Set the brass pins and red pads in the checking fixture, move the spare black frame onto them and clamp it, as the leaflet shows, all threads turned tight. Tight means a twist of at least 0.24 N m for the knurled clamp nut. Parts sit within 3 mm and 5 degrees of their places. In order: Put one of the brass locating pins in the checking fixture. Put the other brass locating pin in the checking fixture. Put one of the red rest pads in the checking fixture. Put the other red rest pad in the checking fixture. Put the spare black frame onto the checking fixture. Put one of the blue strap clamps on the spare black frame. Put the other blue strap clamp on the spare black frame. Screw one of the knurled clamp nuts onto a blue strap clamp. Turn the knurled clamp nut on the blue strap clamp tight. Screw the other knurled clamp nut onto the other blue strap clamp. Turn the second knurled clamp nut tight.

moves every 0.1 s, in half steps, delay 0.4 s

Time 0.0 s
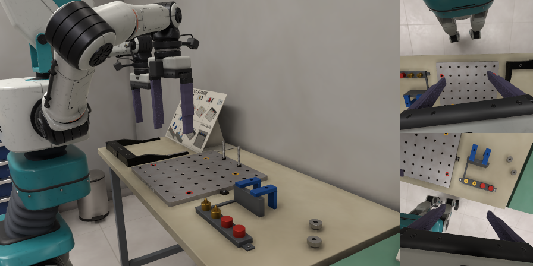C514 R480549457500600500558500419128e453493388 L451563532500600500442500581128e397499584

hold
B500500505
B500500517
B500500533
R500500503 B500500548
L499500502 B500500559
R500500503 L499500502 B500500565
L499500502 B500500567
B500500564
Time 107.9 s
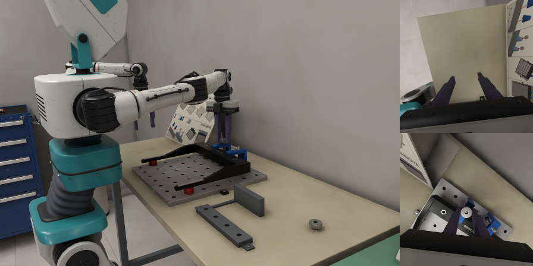C514 R519596587500600500583500444033e493532516 L430588631500600500588500548069e356519643

R500500500500608500500
R501500498500608500500
R501500498500608500500
R501500498500608500500
R501500498500606500500
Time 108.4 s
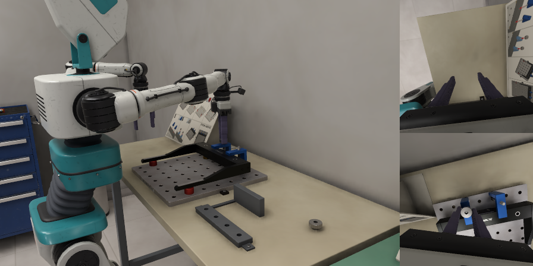C514 R519596587500600500503500400033e493532516 L430588631500600500588500548069e356519643

R501500498500606500500
R501500498500608500500
R500500497500608500500
R500500497500608500500
R500500497500608500500e500492500
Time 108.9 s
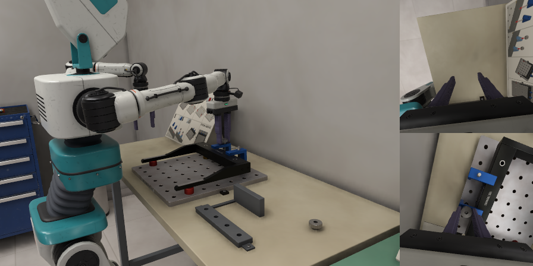C514 R519596587500600500416500446033e493531516 L430588631500600500588500548069e356519643

R498500499500608500500
R498500499500608500500
R498500499500606500500
R498500499500606500500
R498500499500608500500
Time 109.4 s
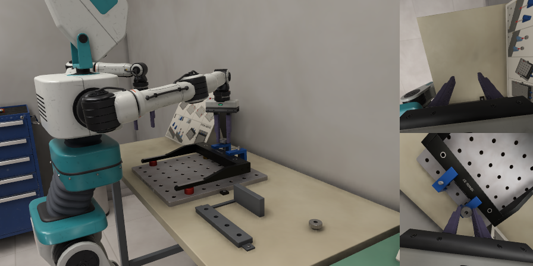C514 R519596587500600500411500545033e493530516 L430588631500600500588500548069e356519643

R498500499502608501500
R498500499502606501500
R498500499500606500500
R498500499500608500500
R498500499500608500500
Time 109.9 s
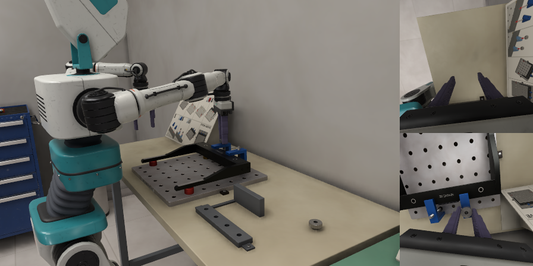C514 R519596587501600500492500600033e492530517 L430588631500600500588500548069e356519643

R498500499500608500500
R500500500500606500500
R500500500500600500510
R500500500500562500500
R500500500500520500500
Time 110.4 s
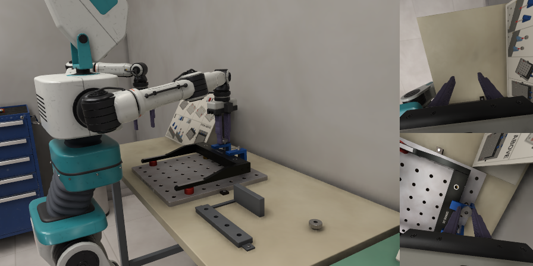C514 R519597587500600500581500558033e492529516 L430588631500600500588500548069e356519643

hold
R500500500500500500500
hold
hold
R500500500500454500500
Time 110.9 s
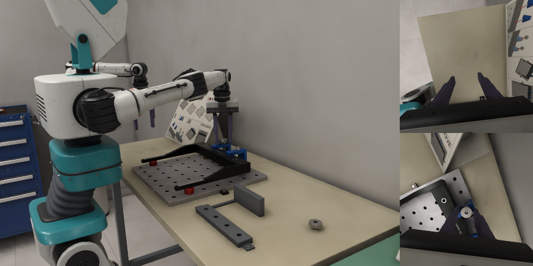C514 R519597587500600500600500493043e492529516 L430588631500600500588500548069e356519643

R500500500500408500500
R500500500500394500500
R500500500500394500500
R500500500500392500500
R500500500500392500500
R500500500500394500500
R500500500500394500500
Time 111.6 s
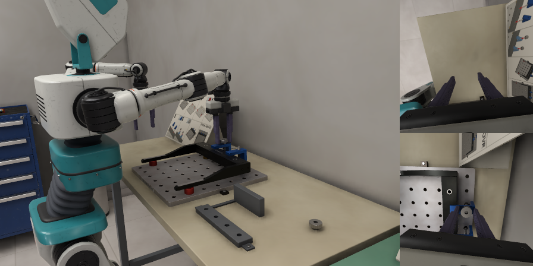C514 R519597587500600500589500546043e492529516 L430588631500600500588500548069e356519643

R500500500500392500500
R500500500500392500500
R500500500500394500500
R500500500500394500500
R499500502500392500500
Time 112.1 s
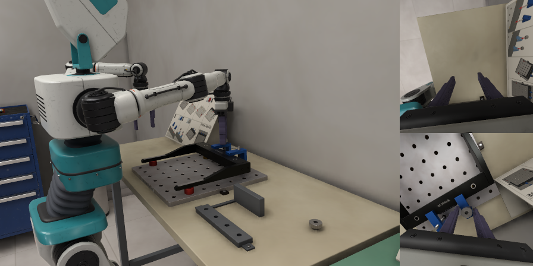C514 R519597587500600500506500600043e492530516 L430588631500600500588500548069e356519643

R499500502500392500500
R500500500500394500500
R501500498500394500500
R501500498500392500500
R500500500500392500500
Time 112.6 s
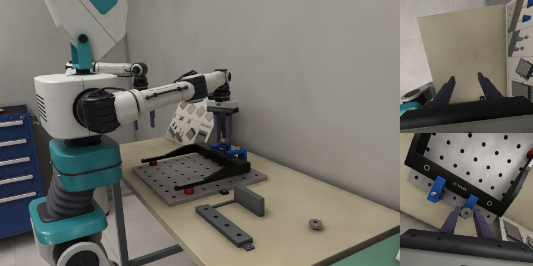C514 R519596587500600500418500557043e492531516 L430588631500600500588500548069e356519643

R499500502500394500500
R499500502500394500500
R500500500499392502500
R501500498499392502500
R500500500500392500500
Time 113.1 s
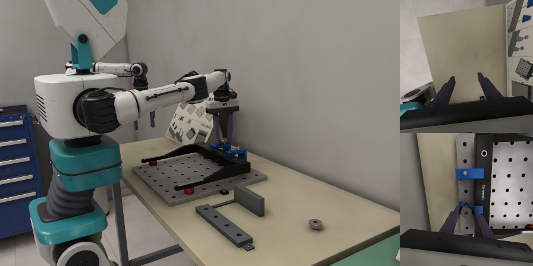C514 R519596587500600500409500459043e493531516 L430588631500600500588500548069e356519643

R500500500500394500500
R500500500500394500500
R500500500500392500500
R500500500500392500500
R500500500500402500500
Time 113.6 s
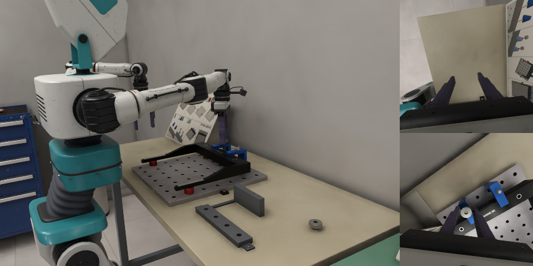C514 R519596587500600500489500401043e493532516 L430588631500600500588500548069e356519643

R500500500500440500500
R500500500500478500500
hold
R500500500500500500460
R500500500500502500460
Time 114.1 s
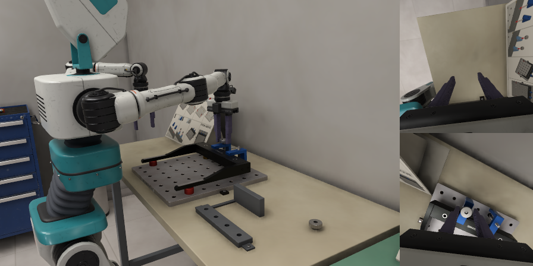C514 R519596587500600500577500437043e493532516 L430588631500600500588500548069e356519643

R500500500500502500460
R500500500500500500467
hold
hold
R500500500500546500500
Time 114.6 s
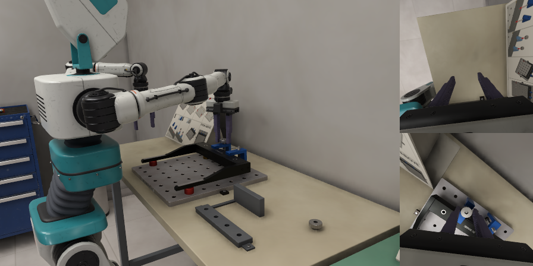C514 R519596587500600500583500444033e493532516 L430588631500600500588500548069e356519643

R500500500500594500500
R500500500500608500500
R500500500500608500500
R500500500500608500500
R501500498500610500500
R501500498500610500500
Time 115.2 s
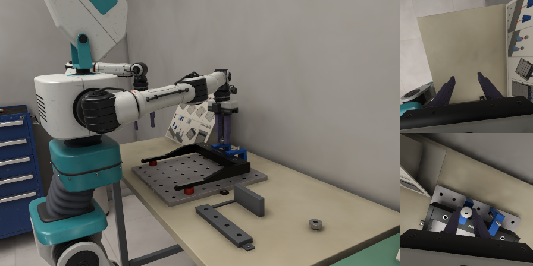C514 R519597587500600500559500419033e493532516 L430588631500600500588500548069e356519643

R501500498500608500500
R501500498500608500500
R501500498500610500500
R501500498500610500500
R500500497500610500500e500490503
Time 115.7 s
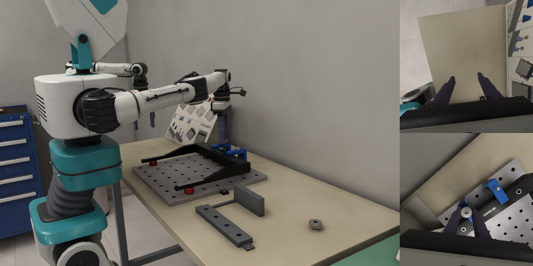C514 R519597587500600500460500408033e493532516 L430588631500600500588500548069e356519643

R500500497500610500500
R500500497500602500500
R500500500500564500500
hold
R500500500500506500500
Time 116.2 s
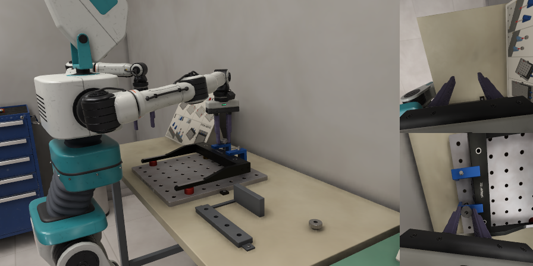C514 R519597587500600500401500488033e492531516 L430588631500600500588500548069e356519643

hold
hold
R500500500500520500500
R500500500500534500500
R500500500500526500500
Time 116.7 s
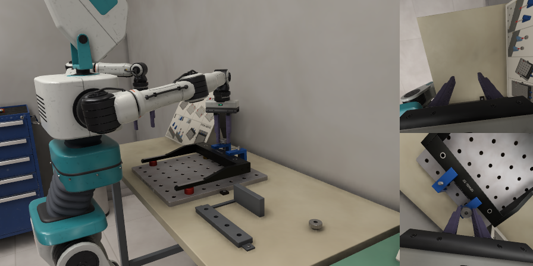C514 R519597587500600500407500536032e493530516 L430588631500600500588500548069e356519643

R502500501500512500500
hold
hold
R502500501500502500517
hold
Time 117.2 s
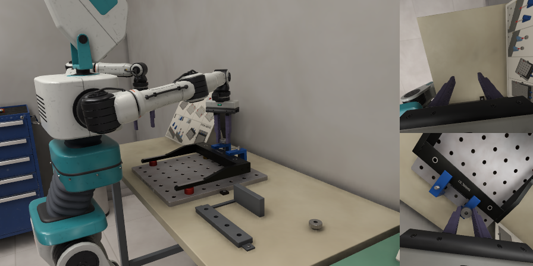C514 R519597587500600500413500549033e493530516 L430588631500600500588500548069e356519643

hold
hold
hold
hold
R497498500
R498484499
